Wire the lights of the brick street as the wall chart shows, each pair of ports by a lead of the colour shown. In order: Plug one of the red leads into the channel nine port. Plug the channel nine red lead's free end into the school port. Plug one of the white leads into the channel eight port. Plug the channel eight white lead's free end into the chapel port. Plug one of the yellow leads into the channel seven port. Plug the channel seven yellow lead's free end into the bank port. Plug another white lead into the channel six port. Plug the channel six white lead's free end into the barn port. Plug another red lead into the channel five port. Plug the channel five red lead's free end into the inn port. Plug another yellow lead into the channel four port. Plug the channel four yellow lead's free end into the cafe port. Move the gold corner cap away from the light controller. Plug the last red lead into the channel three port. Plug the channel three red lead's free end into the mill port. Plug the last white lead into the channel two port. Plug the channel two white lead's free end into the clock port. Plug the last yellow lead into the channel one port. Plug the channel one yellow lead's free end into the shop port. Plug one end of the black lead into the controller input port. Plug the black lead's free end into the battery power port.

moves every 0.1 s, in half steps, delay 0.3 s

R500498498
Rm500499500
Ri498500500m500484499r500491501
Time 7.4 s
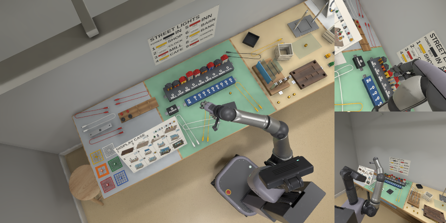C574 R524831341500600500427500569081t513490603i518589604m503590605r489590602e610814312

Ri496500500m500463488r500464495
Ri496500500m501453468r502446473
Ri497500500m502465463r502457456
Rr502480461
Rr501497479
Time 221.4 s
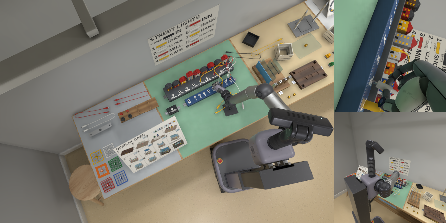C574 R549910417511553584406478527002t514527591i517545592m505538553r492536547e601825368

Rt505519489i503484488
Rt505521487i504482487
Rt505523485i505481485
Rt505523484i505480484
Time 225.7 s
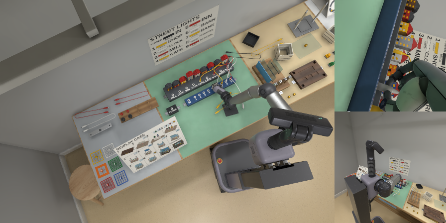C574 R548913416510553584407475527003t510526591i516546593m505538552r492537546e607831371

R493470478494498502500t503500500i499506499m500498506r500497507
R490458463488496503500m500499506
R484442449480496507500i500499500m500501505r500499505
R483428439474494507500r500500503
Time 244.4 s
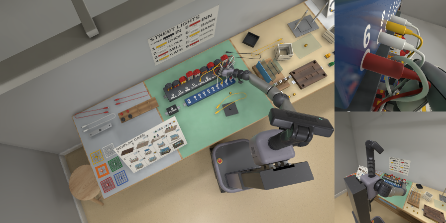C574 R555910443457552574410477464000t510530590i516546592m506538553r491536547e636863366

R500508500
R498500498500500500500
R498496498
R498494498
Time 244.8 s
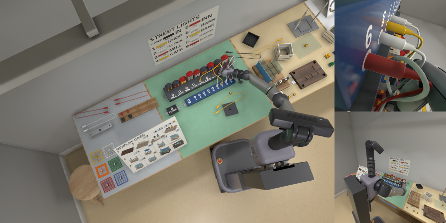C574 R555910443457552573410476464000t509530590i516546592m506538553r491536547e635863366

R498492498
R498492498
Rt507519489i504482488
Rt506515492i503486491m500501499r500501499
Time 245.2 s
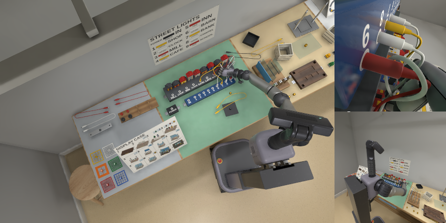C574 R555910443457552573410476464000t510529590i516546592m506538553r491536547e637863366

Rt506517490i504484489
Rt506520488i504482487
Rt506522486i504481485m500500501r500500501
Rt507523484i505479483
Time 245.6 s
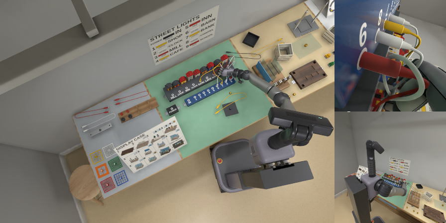C574 R555909443457552573410476464001t511529591i516546592m506538552r491537546e637863366

Rt506521486i504482485m500499501r500499501
R500498498t505512493i502492493m500499504r500498503
R500500498t503499499i499505498m500499507r500499505
Rt503495500i499510500m500499508r500498508
R498496494t503494500i499511500m500500504
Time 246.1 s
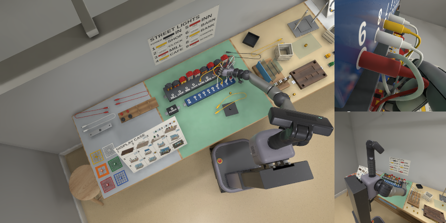C574 R555909443457552573410476464001t511528591i516545592m505538553r491537547e637863366

R500492492498500498500t502494500i499509501m500500502
R503482488496498498500t501498500i500503500m500500502
R507470480494498496500i500499500
R512456465488496495500t500504499i500496499m500500501
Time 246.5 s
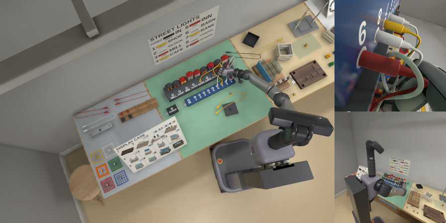C574 R555909443456552573410476464008t514525591i515554591m506537560r492534554e637863366

R518440451482494493500t500509497i501491497m500500498r500500498
R523428439476494491500t499500500i500500501m499500500r501500500
R525418433470492489500t500497501m500500501r500500501
R523424437472494489500i499504502r500500501
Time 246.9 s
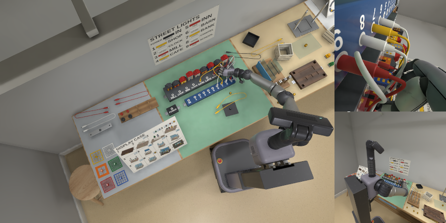C574 R556905440457555571410476464011t515523590i515556591m506537562r492534556e643860368

R518438453476496491500
R511460468
R505478484492498498500
hold
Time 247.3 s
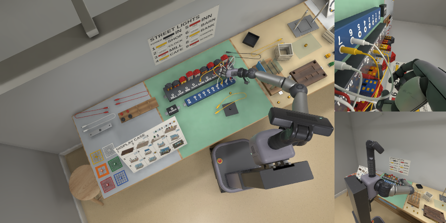C574 R560893430458567561410476464010t515524590i515555592m505537562r492534556e655842373

hold
hold
hold
hold
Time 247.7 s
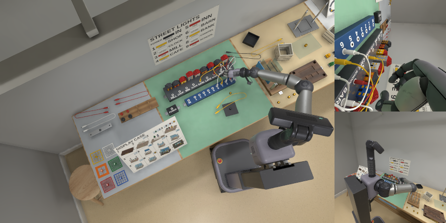C574 R561888426459571557410476464011t515523591i514555592m506537563r492534556e658834374

R498482498
R498462498
R498426498
R498392498
R498362498
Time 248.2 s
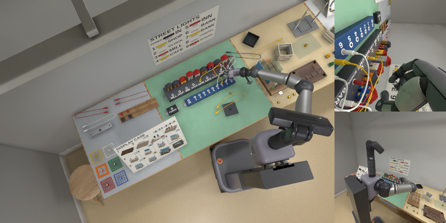C574 R561887426458571556410476464011t515523591i514555592m506537563r492534556e658834374

R498344498
R498344498
R498354496
R498384496
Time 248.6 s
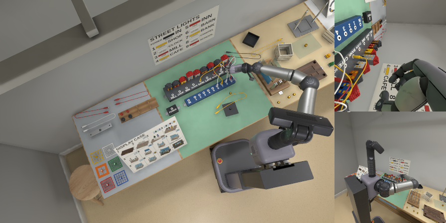C574 R561869426458571556410476464011t515523591i514555592m506537563r492534556e659822375

R498418496
R498454498
hold
hold
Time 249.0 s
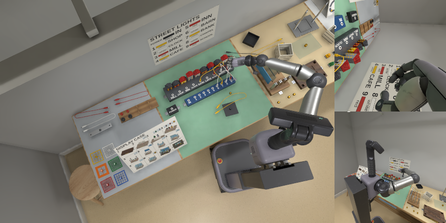C574 R561847426459571556410476464011t515523591i514555592m506537563r492534556e660805372

hold
hold
B500502501
B499507505
B498515511
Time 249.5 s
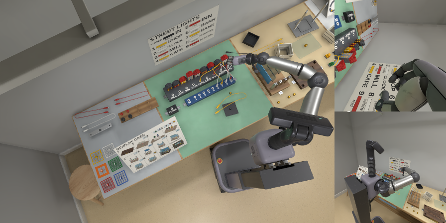C574 R561843426459572556410476464011t515523591i514555592m506537563r492534556e660802371

B497524516
R492498496 B497532522
B496539527
B494545532
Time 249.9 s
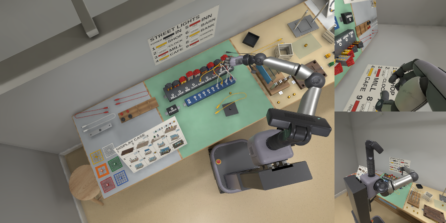C574 R555843424457571555411476462011t515523591i514555592m506537563r492534556e655802371

B493551536
B492556539
B492561542
B491565545
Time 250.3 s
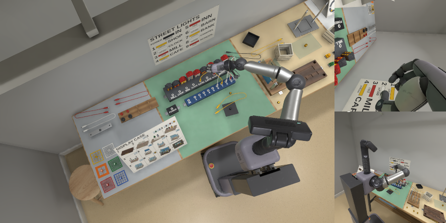C574 R525843413453572551414476455011t515523591i514555592m506537563r492534556e633802369

B490568548
B490569549
B490570549
B490570549
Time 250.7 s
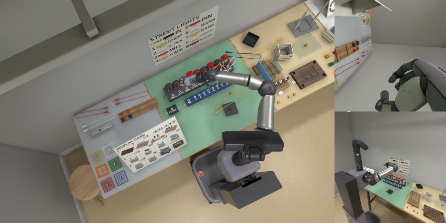C574 R483843392446572545421476444011t515523591i514555592m506537563r492534556e597802362

B490569549
B490567547
B491564545
B492560543
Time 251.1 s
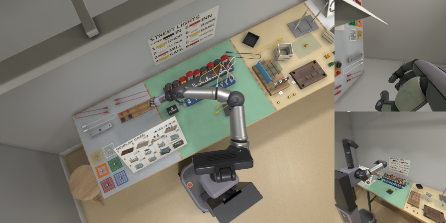C574 R439843361440572536430476433011t515523591i514555592m506537563r492534556e557802349

B492556539
B493551535
B494544531
B496537527
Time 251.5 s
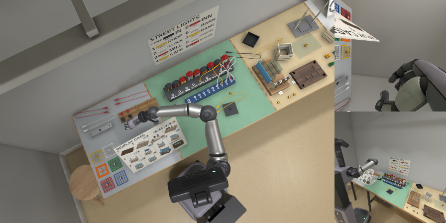C574 R408843331436572529439476425011t515523591i514555592m506537563r492534556e521802331

B497530522
B497523516
B498515510
B500507505
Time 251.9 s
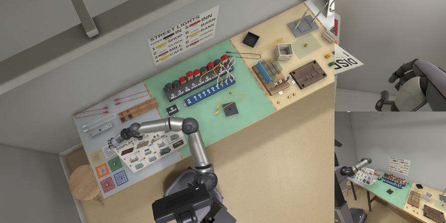C574 R385843305434572523446476419011t515523591i514555592m506537563r492534556e498802316

B505502503
B516502506
B530504511
B542507516
